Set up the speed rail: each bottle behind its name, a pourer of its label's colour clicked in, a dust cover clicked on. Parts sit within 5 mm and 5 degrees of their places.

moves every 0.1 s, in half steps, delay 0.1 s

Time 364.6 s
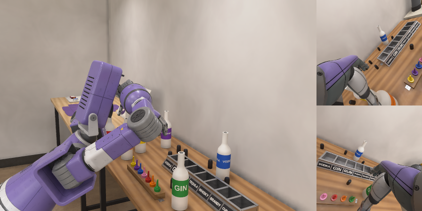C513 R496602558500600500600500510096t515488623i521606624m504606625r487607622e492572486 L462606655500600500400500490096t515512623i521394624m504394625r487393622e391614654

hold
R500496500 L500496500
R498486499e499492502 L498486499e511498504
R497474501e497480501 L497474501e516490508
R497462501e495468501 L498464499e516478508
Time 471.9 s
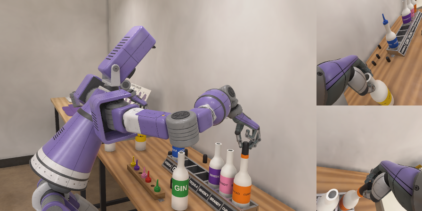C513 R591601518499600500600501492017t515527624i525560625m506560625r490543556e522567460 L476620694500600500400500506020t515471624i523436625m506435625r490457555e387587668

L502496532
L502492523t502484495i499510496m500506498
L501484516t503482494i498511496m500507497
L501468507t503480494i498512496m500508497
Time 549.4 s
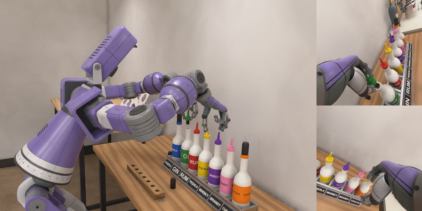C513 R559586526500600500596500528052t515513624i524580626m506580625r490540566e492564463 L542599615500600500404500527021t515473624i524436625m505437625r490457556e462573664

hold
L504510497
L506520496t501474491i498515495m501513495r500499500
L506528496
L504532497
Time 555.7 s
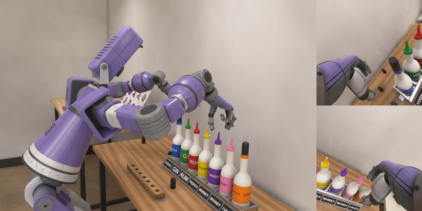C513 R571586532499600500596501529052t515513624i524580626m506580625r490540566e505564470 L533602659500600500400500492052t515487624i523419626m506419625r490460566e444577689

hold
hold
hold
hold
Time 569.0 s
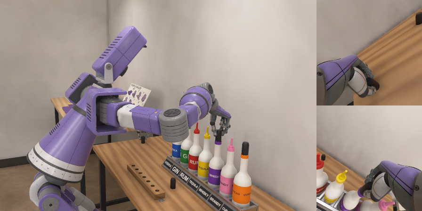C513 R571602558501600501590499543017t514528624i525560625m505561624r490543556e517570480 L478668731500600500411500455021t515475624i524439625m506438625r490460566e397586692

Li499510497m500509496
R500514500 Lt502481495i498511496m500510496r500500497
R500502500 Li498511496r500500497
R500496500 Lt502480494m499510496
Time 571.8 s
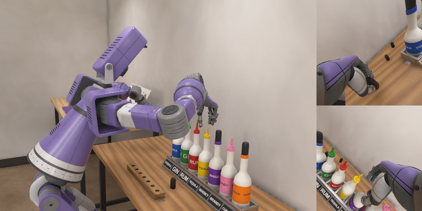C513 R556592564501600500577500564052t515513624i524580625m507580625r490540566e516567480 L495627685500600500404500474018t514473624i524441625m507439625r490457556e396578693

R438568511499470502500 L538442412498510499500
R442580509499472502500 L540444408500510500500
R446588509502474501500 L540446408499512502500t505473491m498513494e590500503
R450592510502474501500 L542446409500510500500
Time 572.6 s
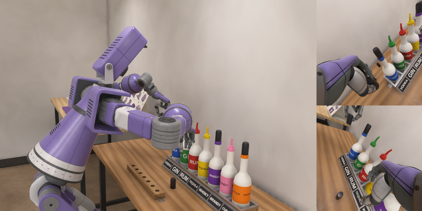C513 R533629569500600499547501588052t515513624i524580625m507580625r490540566e510577474 L512602644500600500401500489018t516473624i524440625m505440625r490457556e437578692

R464596513502484501500e509524513 L543450410498510499500
R466594514500484500500e512528515 L547454412498510499500
R471584512500486500500e513528518 L552460414500510500500
R475570510500488500500 L559466415500510500500
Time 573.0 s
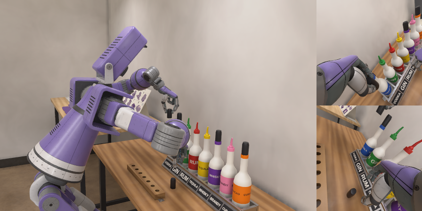C513 R526647572500600499537501593052t515513624i524580625m507580625r490540566e512581476 L521593628500600500400500496018t516473624i524440625m505440625r490457556e452573686

R481552506500492500500 L567476417500510500500
R487536504500494500500 L571484422500508500500t502473491i497514495m500511495
R494518504 L578490425499508497500
L582494427499508497500
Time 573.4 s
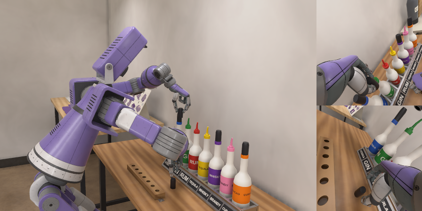C513 R523657573500600499532501595052t515513624i524580625m507580625r490540566e513586478 L535589611499600500400499502018t515473624i524440625m505440625r490457556e470568672

R500500500 L573498436499508497500
L561498446e540488439
L546498463499504497500e527486455
L533500474
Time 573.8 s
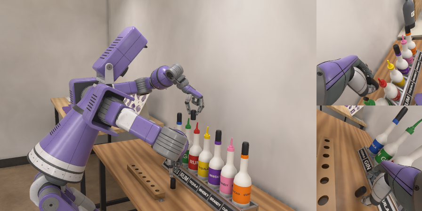C513 R523657573500600499532501595052t515513624i524580625m507580625r490540566e514586479 L549588598500600500400500506018t515473624i524440625m505440625r490457556e481566657

L518500487
hold
hold
hold
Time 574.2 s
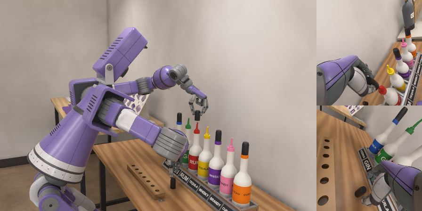C513 R523657573500600499532501595052t515513624i524580625m507580625r490540566e514586478 L552588595500600500400500508018t515473624i524440625m505440625r490457556e483565653

hold
hold
R500514500t500505500i499495500m500495500 L501510498
R502528501 L502520496
R502542501t500505500i500495500m500495500 L502534496
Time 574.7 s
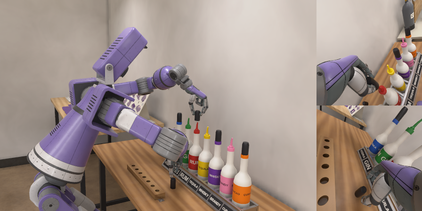C513 R523658573500600499532501595050t515514624i524579625m507579625r490540566e514587479 L552588595500600499400500507018t515473624i524440625m505440625r490457556e483565653

R500546500t500504500i500495500m500495500 L501542498
R499538502t500504500i500495500m500495500 L500542500
R500524500t500504500i500495500m500495500 L499536502t502474491i497515494
R500512500t500504500i500495500m500495500 L499528502
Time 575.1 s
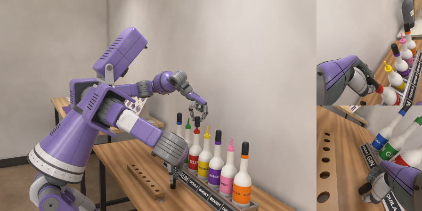C513 R523667573500600499532501595037t515520624i524572625m507572625r490540566e514591480 L553596595500600500400500508018t515473624i524440625m505440625r490457556e483570654

Rt500504500i500495500m500495500 L500518500
Rt500504500i500495500m500495500 L500510500
Rt500504500i500495500m500495500
Rt500505500i500495500m500495500 L500500500
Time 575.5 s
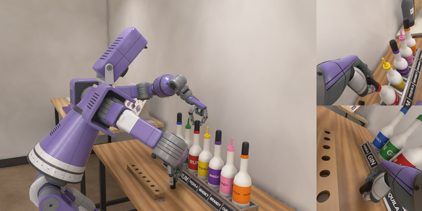C513 R523668573500600499532501595026t515525624i524566626m507566625r490540566e514591481 L553600595500600500400500508018t514473624i523440625m505440625r490457556e483573655

Rt500505500i500494500m500495500
Rt500502500i500499500m500499500 L500502500t502472490i498516494m501512494
Rt501512497i499495498m499495498r500500499 L500512500t502470489i498516493m500513494
Rt502522493i498491496m499491495r500500497 L500522500
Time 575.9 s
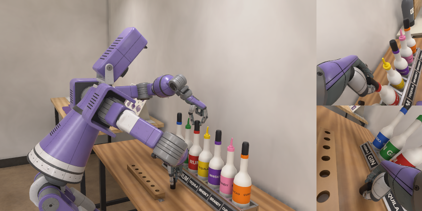C513 R523668573500600499532501595021t515526625i524562626m507563626r490540566e514591481 L553600595500600500400500507018t514473624i523440625m506440625r490457556e483573655

Rt503528490i498487495m499487494 L500528500501500503500t504470489
Rt503526490r500500497 L502532501
Rt503527490i498485495m500487494r500500497 L502532501t506469488i497513495m500513494
L499528502
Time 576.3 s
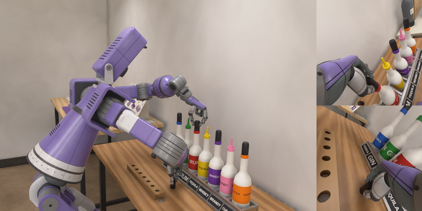C513 R523668573500600499532501595018t515529624i524562625m506562625r490540563e514591481 L553601595501600499400501507017t512473624i524442624m505440624r490457556e483574655

Rr500500497 L499516502
L501504503
Rr500501497 L501498503e496492503
L499496502
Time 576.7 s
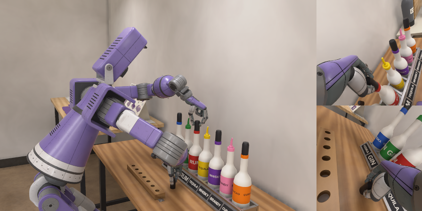C513 R523668573500600499532501595018t515529624i525562625m507562625r490540559e514591481 L553601595500600500400500508017t513473624i523441625m505440624r490457556e483573654

L499496502
Rr500501498
hold
hold
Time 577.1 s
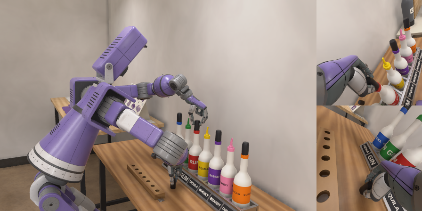C513 R523668573500600499532501595018t515529624i525562625m507562625r490542557e514591481 L553600595500600500400500507018t513473624i523441625m505439625r490457556e483572654

L500502500t503477492i498511496m500511495
L500504500t501492498i499504499m500504499
L500506500t500501500i500499500m500499500
L500502500t500501500i500499500
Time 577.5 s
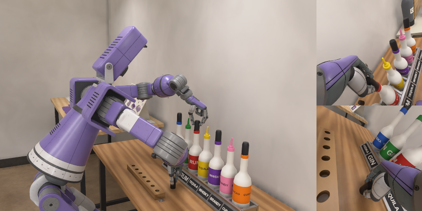C513 R523668573500600499532501595018t515529624i525562625m507562625r490542556e514591481 L553601595500600500400500508019t513474624i523440625m505439625r490457556e483572654

Lt500501500i500498500m500498500
L500494500t500501500i500498500m500497500
L497466501t500504500i500492500m500493500r500501502
L492444503t501506500i500490500m501492500r500501505
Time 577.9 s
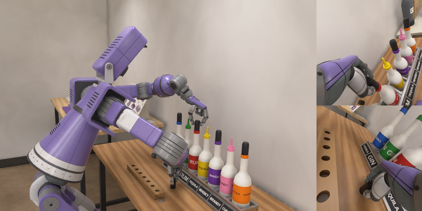C513 R523668573500600499532501595018t515529624i525562625m507562625r490542556e514591481 L553600595499600500400499507024t513476624i524437625m505436625r490457556e483572654

L474456503t501503500i500492500r500503506
L458488503t501500500r500502506
Rt504527490r500501500 L469520504r500501505
L487538503t501499500m501499500r500500504
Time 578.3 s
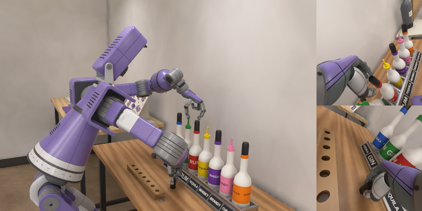C513 R523668573500600499532501595018t515529624i525562625m507562625r490542556e514591481 L546594596500600500400500507035t514479624i524428625m506429625r490460563e481570657

R500500500 L498538499e496516507
L500544500m501498501
L499542502
L497538501i501498502
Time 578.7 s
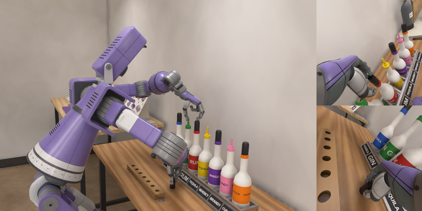C513 R523668573500600499532501595018t515529624i525562625m507562625r490543556e514591481 L547595596504600499400504507034t515479624i523429624m506430624r490460566e480571659

L498520499m500496502
L498502499m500496503
L500490500
L504482500
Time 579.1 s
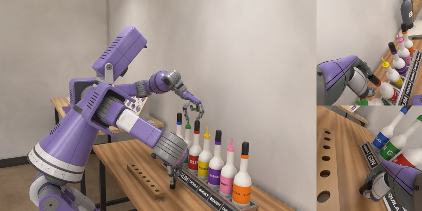C513 R523668573500600499532501595018t515529624i525562625m507562625r490543556e514591481 L546594596501600499400501507036t515479624i524428626m506428626r490460566e481570658

L521486497
L538502497i500501499m500501499
L533528497m500502499
L514546498
